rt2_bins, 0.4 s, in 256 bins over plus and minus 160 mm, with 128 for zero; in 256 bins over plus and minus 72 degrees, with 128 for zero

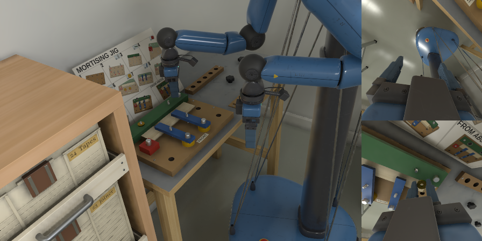R 450 -46 900, -1 0 -100, 18 -98 0, 24. L 140 216 925, 0 0 -100, 0 -100 0, 94. Base. Camera 93 1064 1596, 24 -78 -58, -97 -22 -11

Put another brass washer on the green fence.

0 147 139 122 127 128 120 215 128 128 128 128 128 128 0 128 128 128
